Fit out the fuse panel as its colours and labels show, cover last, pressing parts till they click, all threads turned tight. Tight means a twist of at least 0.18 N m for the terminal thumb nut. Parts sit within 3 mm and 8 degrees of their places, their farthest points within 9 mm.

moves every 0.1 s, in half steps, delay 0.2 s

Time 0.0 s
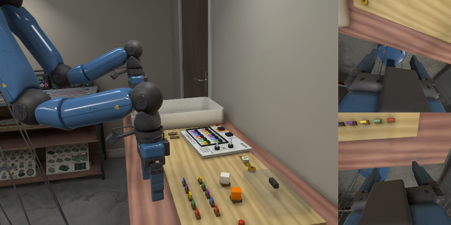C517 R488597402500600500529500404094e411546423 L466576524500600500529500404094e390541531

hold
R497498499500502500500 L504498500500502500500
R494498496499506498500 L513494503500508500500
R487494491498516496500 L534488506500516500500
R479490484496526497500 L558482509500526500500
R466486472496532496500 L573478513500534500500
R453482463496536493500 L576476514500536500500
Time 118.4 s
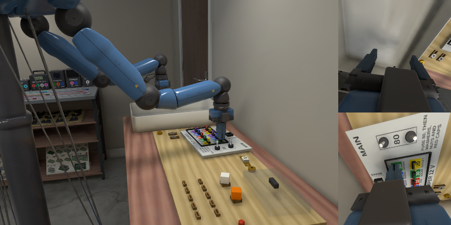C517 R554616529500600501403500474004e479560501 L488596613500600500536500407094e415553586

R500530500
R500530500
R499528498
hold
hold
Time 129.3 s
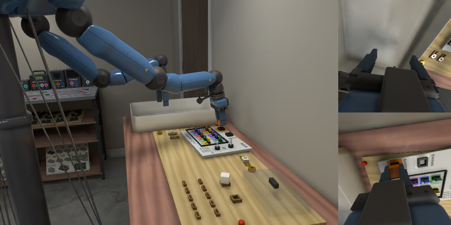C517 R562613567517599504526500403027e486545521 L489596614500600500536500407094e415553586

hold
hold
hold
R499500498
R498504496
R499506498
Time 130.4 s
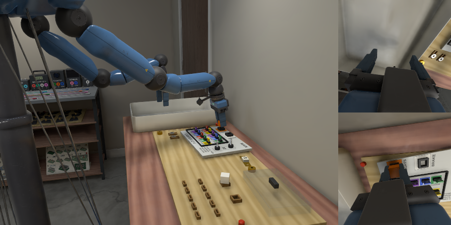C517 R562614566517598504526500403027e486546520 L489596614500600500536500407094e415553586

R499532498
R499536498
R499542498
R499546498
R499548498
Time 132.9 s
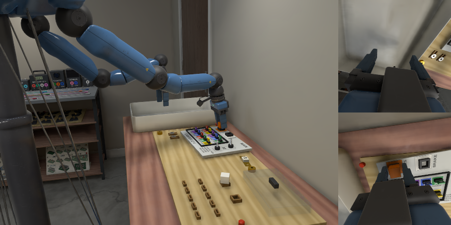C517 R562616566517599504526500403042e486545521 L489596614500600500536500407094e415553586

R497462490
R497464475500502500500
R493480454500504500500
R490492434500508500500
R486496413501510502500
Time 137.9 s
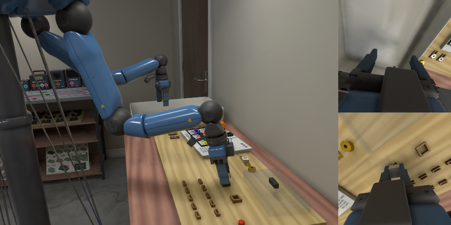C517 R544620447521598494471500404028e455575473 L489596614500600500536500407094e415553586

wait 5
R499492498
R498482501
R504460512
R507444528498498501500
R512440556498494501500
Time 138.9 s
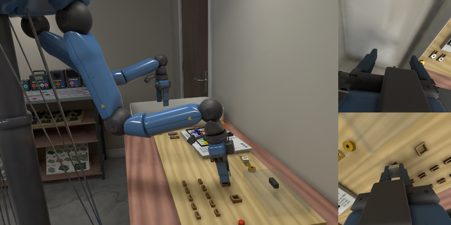C517 R543617448521598494471500404027e456575473 L489596614500600500536500407094e415553586

R519448584501492502500
R525466599501488502500
R525484606501484502500
R526494607501480502500
R526498607501480502500
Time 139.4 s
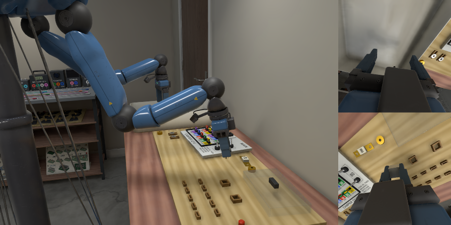C517 R548605465520598495477499403027e461573477 L489596614500600500536500407094e415553586

R524500607501478502500
R526500607501478502500
R526500607501478502500
R526498607501478502500
R524498607503478501500
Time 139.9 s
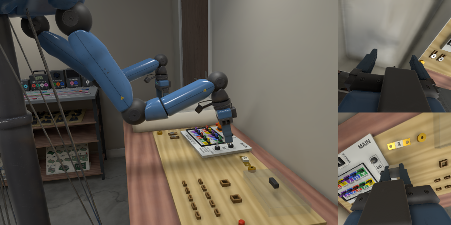C517 R556604498518598499499499400027e468570486 L489596614500600500536500407094e415553586

R524498607503478501500
R526502607500480500500
R525508606500482500500
R524522602503486501500
R521536592502490499500
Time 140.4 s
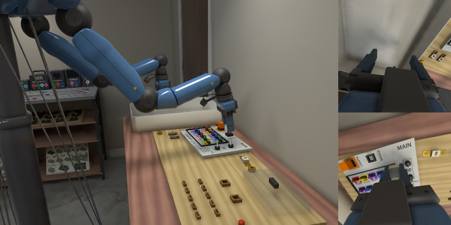C517 R562605524517599502517499402027e478562498 L489596614500600500536500407094e415553586

R516534564
R509522536502498499500
R503510514
hold
hold
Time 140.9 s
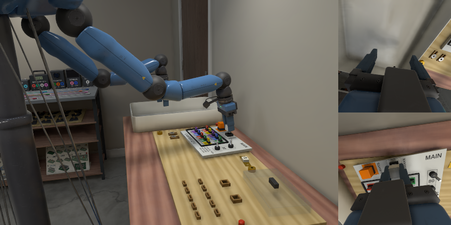C517 R567612546516599504526500403027e485553509 L489596614500600500536500407094e415553586

hold
hold
hold
hold
R500502500
R500504500
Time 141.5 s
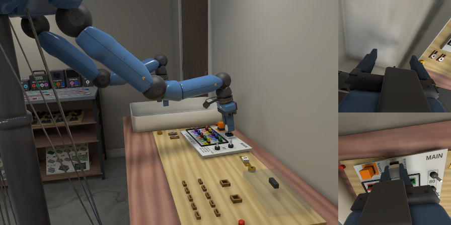C517 R567613546517599504525500403027e485553509 L489596614500600500536500407094e415553586

R500506500
R500508500
R500510500
R499516498
R499520498
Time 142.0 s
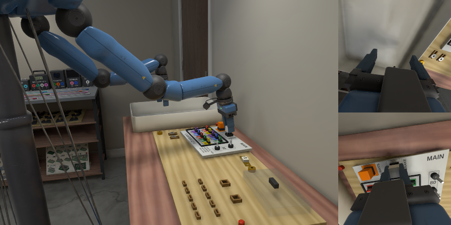C517 R567614546516599504525500403027e485552509 L489596614500600500536500407094e415553586

R499526498
R499530498
R499536498
R502542499
R502546499
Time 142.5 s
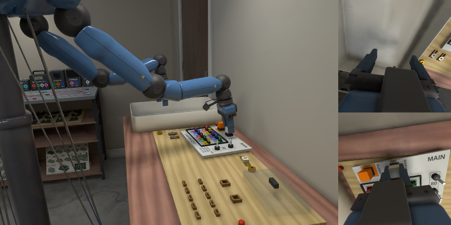C517 R567615546518598505525500403027e485552509 L488596613500600500536500407094e415553586

R502548499
R508508503501500502500 L510506502
hold
hold
hold
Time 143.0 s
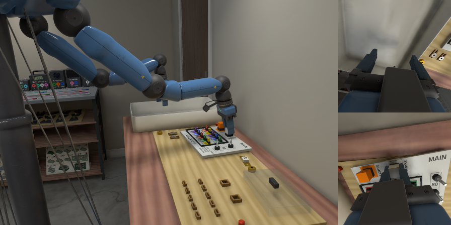C517 R567616546518598505525500403027e485552509 L488596613500600500536500407094e415553586

R503508501500500500500
hold
R502506499
R502504499
R500502500
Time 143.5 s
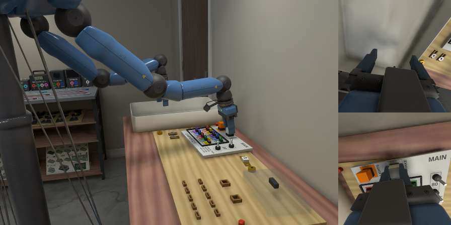C517 R568616546518598505525500403027e486551510 L488596613500600500536500407094e415553586

R499502498
R499500498
hold
R499498498
hold
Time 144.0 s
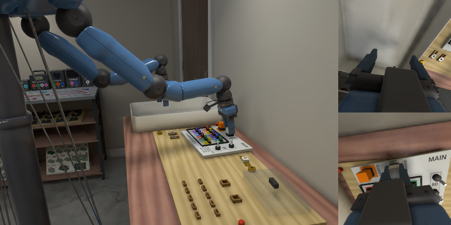C517 R568616546518598505525500403027e485552509 L489596614500600500536500407094e415553586

hold
R499498498500500500510
R499498498500500500509
hold
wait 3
R499498503
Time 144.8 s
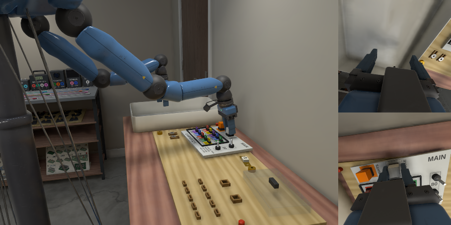C517 R568616546518598505525500403036e485552509 L489596614500600500536500407094e415553586

R499490503
R500478500
R499464498498498501500
R500460496498494501500
R500472491496484502500
R499488480495472503500
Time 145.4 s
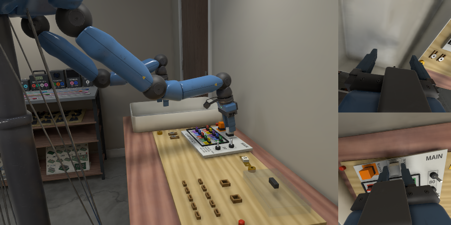C517 R568611546517598504526500403036e485552509 L489597614500600500536500407094e415553586

R502494468495466503500
R500498455493464504500
R500500442493464504500
R500500433494462505500
R501500426494462505500
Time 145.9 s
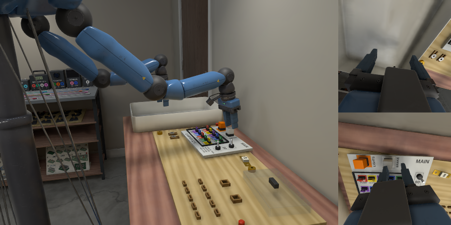C517 R568607539514599504549496413036e486553506 L489597614500600500536500407094e415553586

R503498425495462503500
R501500426495464503500
R500500424496464504500
R502500423496462504500
R502498423496462504500
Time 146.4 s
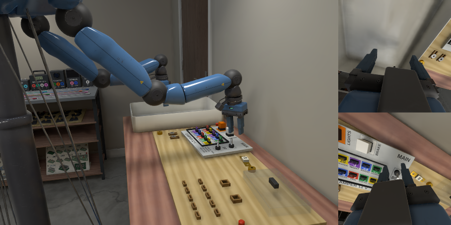C517 R569607519509600503577494436036e486556497 L489596614500600500536500407094e415553586

R501498426496462504500
R500502428496462504500
R501514435496462504500
R501528444496462504500
R500542455497462504500
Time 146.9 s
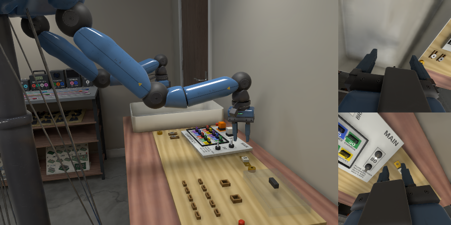C517 R569607500505600502593496465036e487556488 L489596614500600500536500407094e415553586

R500548469497466504500
R499536480499476503500
R500520491499484503500
R499508498
hold
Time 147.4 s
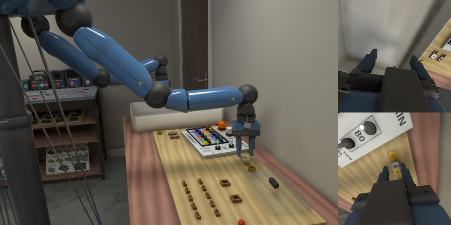C517 R569618487500600500600500500036e489554484 L489596613500600500536500407094e415553586

hold
hold
R499500498
hold
hold
hold
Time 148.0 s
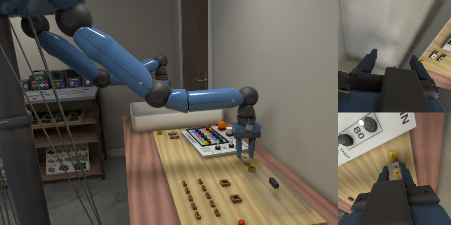C517 R569619487500600500600500503036e490554484 L489596614500600500536500407094e415553586

R501502502
R503506501
R503512501
R503518501
R500516500
R500510500
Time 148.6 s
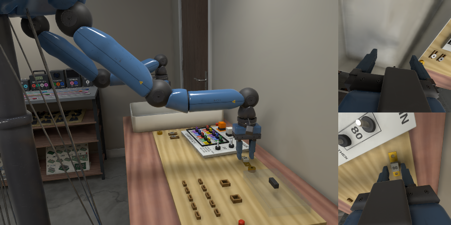C517 R570621487500600500600500503036e490553484 L489596614500600500536500407094e415553586

hold
hold
hold
R498500501500500500464
hold
hold
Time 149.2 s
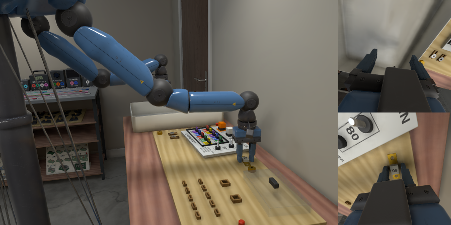C517 R570623487500600500600500503036e491552484 L489596614500600500536500407094e415553586

hold
R499498498
hold
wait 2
R499492503500504500500
R497480504500510500500
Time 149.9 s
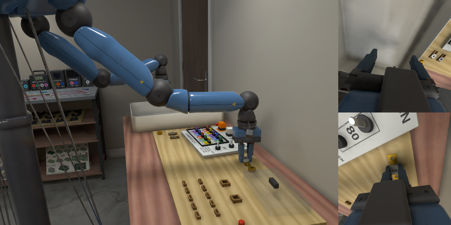C517 R570623487499600500600501503021e491553484 L489596614500600500536500407094e415553586

R495460507500518500500
R492444511500528500500
R490438516500534500500
R486446521500536500500
R483466524500538500500
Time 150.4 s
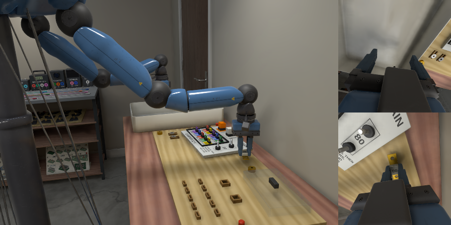C517 R569615489500600500599500489021e489555485 L489597613500600500536500407094e415553586

R484484526500538500500
R482494527501538502500
R480498528501538502500
R480500528500538500500
R481500529500538500500
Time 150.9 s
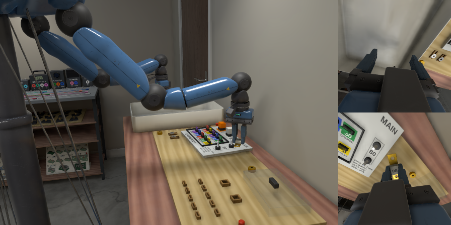C517 R565607495500600500589500454021e486557487 L489596614500600500536500407094e415553586

R480500528500538500500
R482498527500536500500
R482498527500538500500
R482500527500538500500
R484500526500538500500
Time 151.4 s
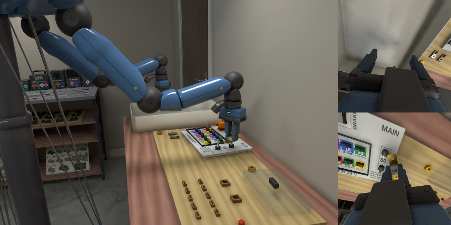C517 R560607502500600500570500428021e481560490 L489596614500600500536500407094e415553586

R485498523500538500500
R486500518500534500500
R490502512500530500500
R495502507500522500500
R497502504502512499500
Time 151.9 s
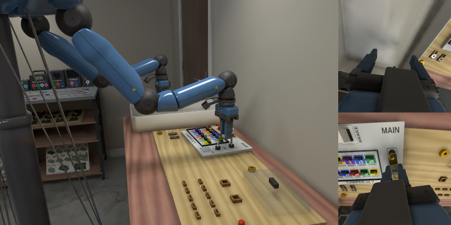C517 R555607510500600499537500407021e478562493 L489597614500600500536500407094e415553586

R500500500502506499500
R500500500500502500500
R500498500
hold
hold
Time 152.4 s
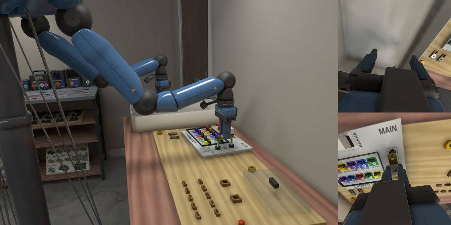C517 R554608511500600500526500403021e478563493 L489596614500600500536500407094e415553586

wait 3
R500502500
R498504501
R498506501
R500506500
R500506500
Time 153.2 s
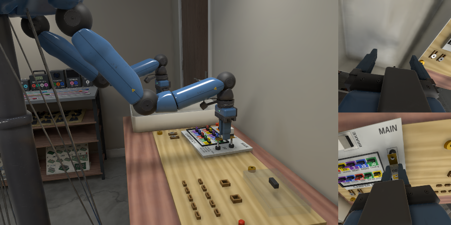C517 R554609511500600500526500403021e478563493 L489597614500600500536500407094e415553586

R499506498
hold
hold
hold
R500502500
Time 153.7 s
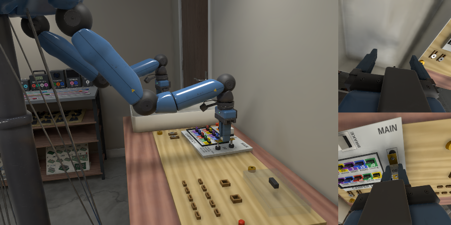C517 R554610511500600500526500403021e477563493 L489596614500600500536500407094e415553586

R500506500
R500512500
R498516501
R498520501
R500520500
R499514498
